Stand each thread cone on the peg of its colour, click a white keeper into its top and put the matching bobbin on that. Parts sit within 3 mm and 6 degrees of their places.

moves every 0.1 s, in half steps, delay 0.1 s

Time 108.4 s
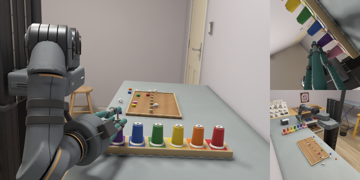C513 R492557420537500593500600500032e459508385

R500498500
R500478500
R502458504
R517448527495500504500
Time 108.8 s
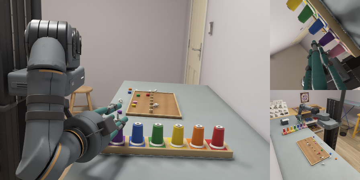C513 R492552421537500593500600500032e459503385

R536448554489500509503e538410555
R549466574481500515503
R554490583474500521500
R551504582473500523500
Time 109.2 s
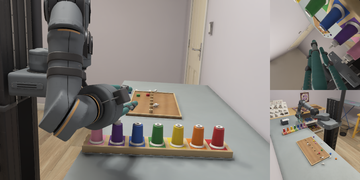C513 R501545435537517591489598486035e468484400

R551510582473502523500
R551512582471504524500
R549512583471504522500
R545510583471504522500
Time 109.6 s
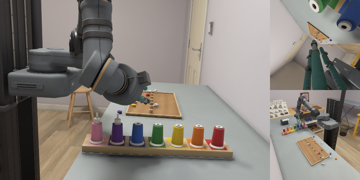C513 R512547453535541584472590467035e478468423

R541510585471504522500
R539510585471506522500
R535512587471506522500
R532510589470506520500
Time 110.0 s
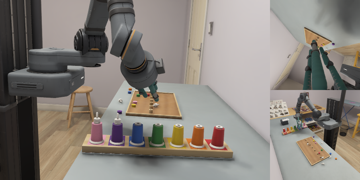C513 R521550471529564571456575450035e484455450

R528510590470508520500
R524510590470508520500
R521510589471510518500
R517508591471510518500
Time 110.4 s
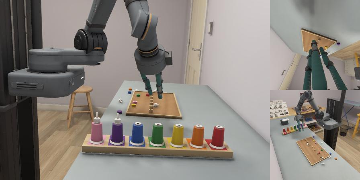C513 R527553494520584551441552438035e483447479

R514508593471510518500
R508508595468510517500
R505510592468512517500
R501510594470512516500
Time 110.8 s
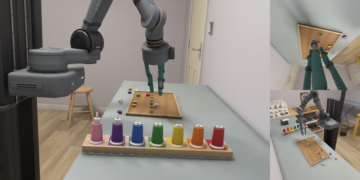C513 R528554511512594531433531433035e479444503

R499512593469512514500
R498520591469514514500
R496530588471514513500
R498548572478510510500
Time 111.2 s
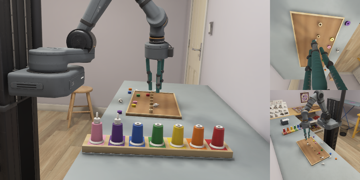C513 R527560533502600506424505435035e481447522

R499560551485508505500
R498550525492504502500
R500532509498502501500
R500516500
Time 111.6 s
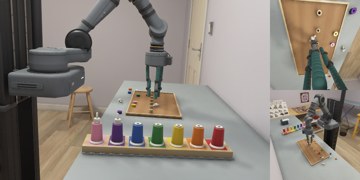C513 R527569538499600500423500436035e487453530

hold
hold
hold
hold
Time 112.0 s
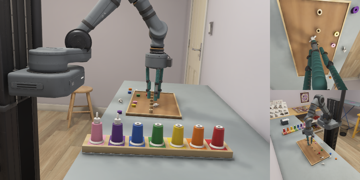C513 R527570538500600501423500437035e487453530

R513504490500500500488
R525510482
R528524479
R523532483499500498500
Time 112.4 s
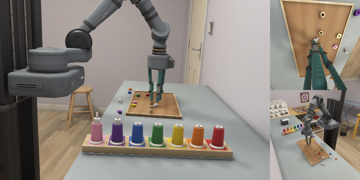C513 R531572535499600501423500437023e491455528

R513530490
R505528498499500498477
R505530498
hold
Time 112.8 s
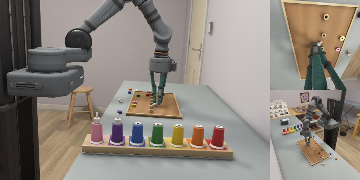C513 R531574534498600501423499437014e494457528

hold
hold
hold
hold
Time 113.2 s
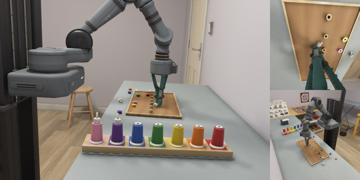C513 R533576534500600500423500437002e495458528

hold
hold
hold
hold
R499510498498500501521
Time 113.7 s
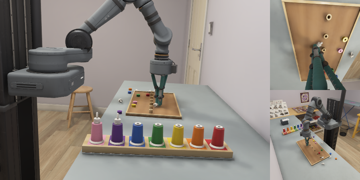C513 R533576534500600500423500437002e494458528

hold
hold
hold
hold
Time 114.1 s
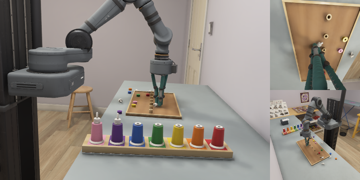C513 R533577534500600500422500437022e494458528

hold
R499496498
R497478499
R497466499
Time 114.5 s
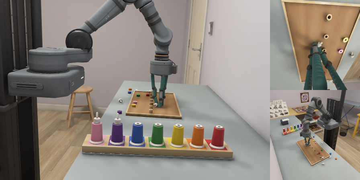C513 R533576534500600499422500437022e494457528

R500466500
R500478500
hold
R500498500
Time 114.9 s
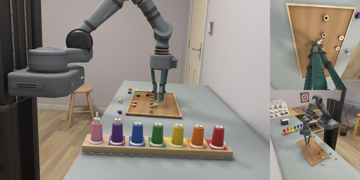C513 R533570534500600499423500437023e491454527

hold
hold
hold
hold
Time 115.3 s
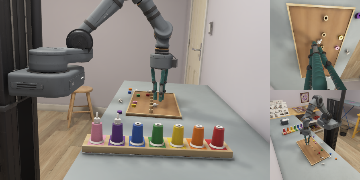C513 R533570534500600499423500437023e491454527

R488502508500498500511
R475504513
R469508519502498499500e478500514
R466514518503496501500
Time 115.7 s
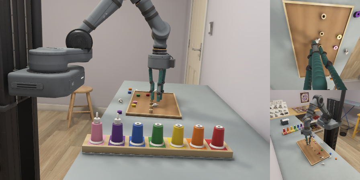C513 R529571536500600500423500436034e488454529

R479516512
R493516503
hold
R500506500
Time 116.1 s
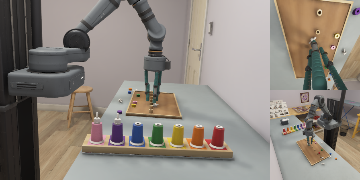C513 R526573537500600500424500435034e487455530

R507506492
R515506484
R519506478
R519506478
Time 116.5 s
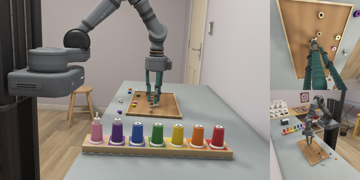C513 R529573534500600500424500435034e489455529

R512506488
R506504495
R505490496
R507478492
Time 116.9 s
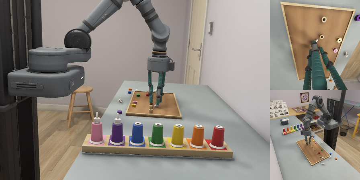C513 R530572533500600500424500435034e490455527

R509480487
R510492484
R508498488
R505500496
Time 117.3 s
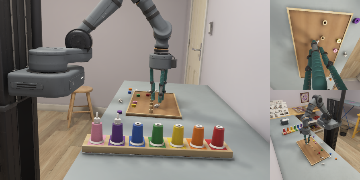C513 R532570530500600501424500435034e490454525

hold
R500500500
hold
hold
R499518503
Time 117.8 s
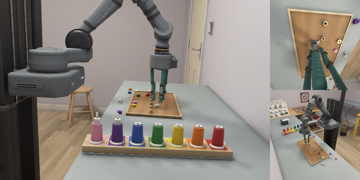C513 R532570530500600501424500435034e490454525

R497536503497498499500
R499538503
R500528500500500500500
R500514500
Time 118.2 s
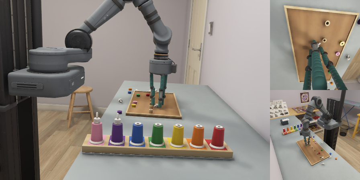C513 R532577530500600500425500434034e494458526

hold
R500500500
R500502500500500500466
hold
hold
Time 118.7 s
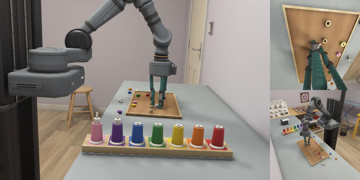C513 R532577530500600500425500434031e494458526

hold
R500500500
hold
hold
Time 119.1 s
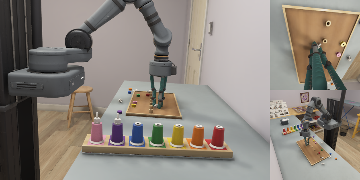C513 R532577530500600500425500434022e494458526

hold
hold
hold
hold
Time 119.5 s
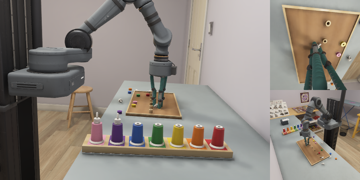C513 R532577530500600500425500434021e494458526

R500478500
R498454496502500499500
R495428480509496496500
R492416464518494492500
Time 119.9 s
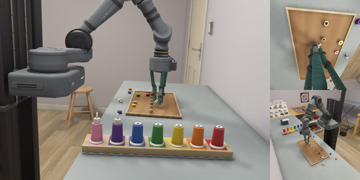C513 R531566528503600504426505433021e489452524

R488422444528492489500
R482440431533488489500
R482456422534488487500
R482466418535488484500
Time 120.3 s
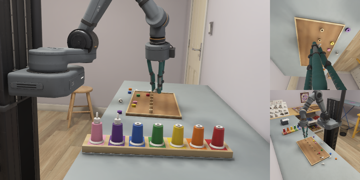C513 R528554513512595528433528432021e478443508

R481472414535490484500
R482476412534490482500
R481482410532488483500
R479486411531488481500e520522385
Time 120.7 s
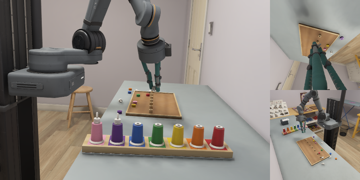C513 R524548494521583552443553437021e479443487

R479490411533490481500
R479492411533490481500
R480494408530490480500
R478496409530492480500
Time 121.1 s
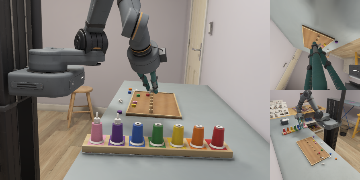C513 R519546474529564571457575449021e482451458

R477494411531494477500
R479494411531494477500
R479494411531494477500
R481494410531496477500
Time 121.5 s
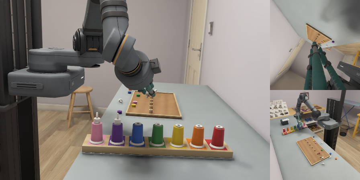C513 R515545455534540585473591468021e480464428

R479494411531496477500
R479492411530498475500
R480494408530498475500
R480496408529500478500
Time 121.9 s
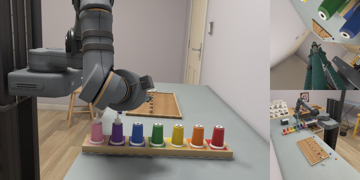C513 R510544435536514592491599489021e475483403

R482506412525500482500
R481516421518502485500
R488524450509502491500
R497526479
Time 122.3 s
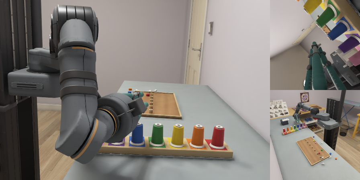C513 R506548421537500593500600500021e468501389

R503516497
hold
R500500500
hold
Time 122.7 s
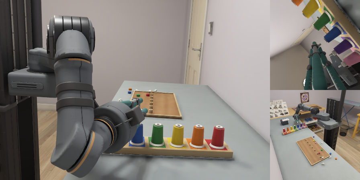C513 R507549420538500593500600500021e468503388

hold
hold
hold
R498510501
R498520501
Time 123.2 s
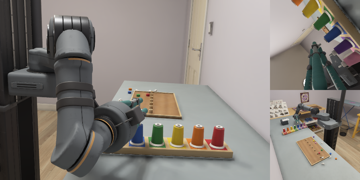C513 R507549421538501593500600500021e468504388

R498522501
R500520500
R500516500
R500514500
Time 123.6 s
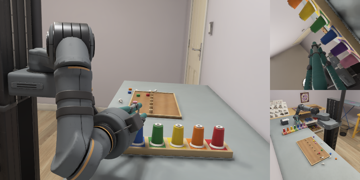C513 R506554421537500593500600500021e468508388

hold
hold
hold
R500510500
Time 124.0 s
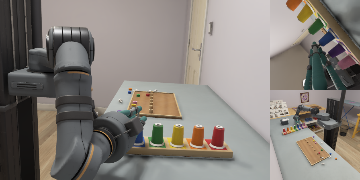C513 R506555421538501593500600500021e468508388

R500518500
R500516500
R500514500
R500518500
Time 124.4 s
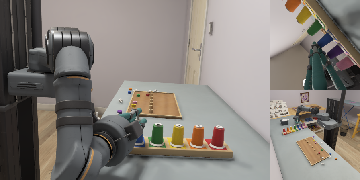C513 R506557421538499592500600501021e468511388

R500520500
R500522500
hold
R500514500
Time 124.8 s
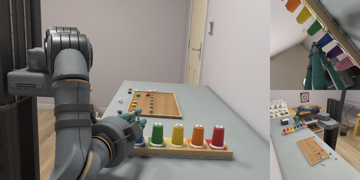C513 R506557421538498592501600502021e468513387

R500506500
R500496500
R500488500
R500488500
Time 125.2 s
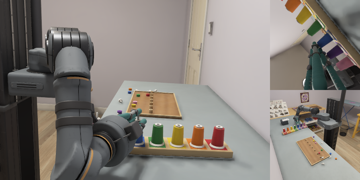C513 R507556421538500593500600500021e468509388

hold
R500498500
hold
hold
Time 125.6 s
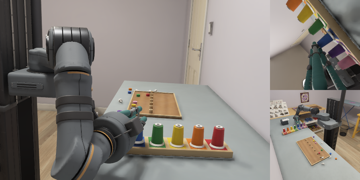C513 R507555421538500593500600500021e468508388

hold
R500508500
R500514500500500500511
R500510500
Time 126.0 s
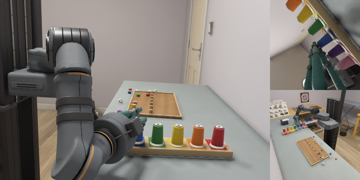C513 R507556421537500593500600500022e468510388

hold
hold
R500496500
R500476500
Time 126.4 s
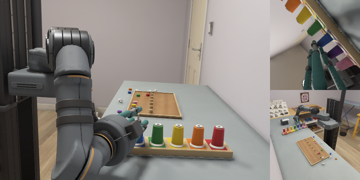C513 R507556421538500593500600500032e468510388

R498454505
R495440533492500497500
R492440565482498495503e513388551
R489460586471496494503e514384573
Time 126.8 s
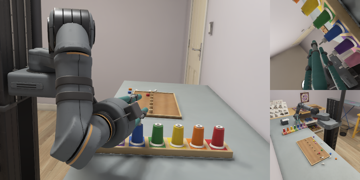C513 R506545427538506592502600493033e469493393

R487484592466492493500e514398579
R486500590465488492500e516410583
R487506587464486492500e518422587
R487510587463484491500
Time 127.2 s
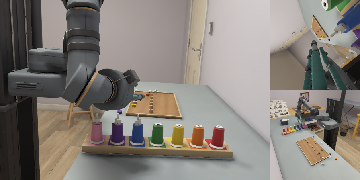C513 R503544447534528590508594467035e472472411

R486512585465482490500
R485514584467480491500
R486514581467478491500
R488514580467476491500
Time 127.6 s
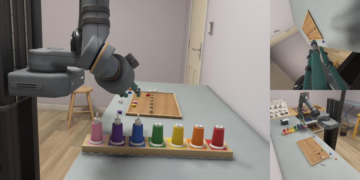C513 R500547467524551583522580444035e474459431

R487512578469476490500
R488512576471476489500
R488510574471474489500
R488510574472474491500
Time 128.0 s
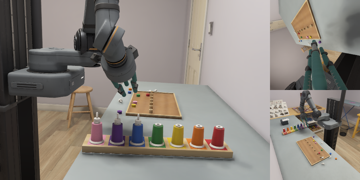C513 R498549482516565574537566434035e476449453

R489510573473474490500e494472617
R490510570473474490500e487480625
R489510571473472490500e480480624
R488510569473472490500e472484621
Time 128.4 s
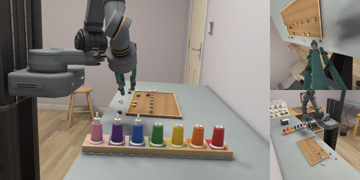C513 R495551498508578562555548432035e473443479

R491508568475472489500e466488617
R490508569475472489500e461488606
R490508569473472490500e455490600
R491508566474472492500e450494593
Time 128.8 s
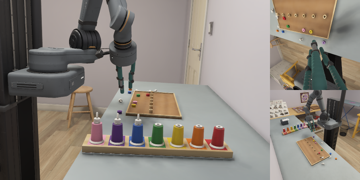C513 R493553512503589546571531437035e464441503

R491508568474472492500
R491510568476472491500
R492512565476472491500
R492514565475472494500
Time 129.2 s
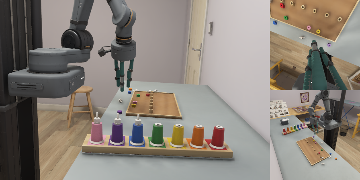C513 R491556528500596526586514451035e455440518

R491516566475472494500e471508553
R491522566475472494500
R490528564475474494500
R495542562479478497500
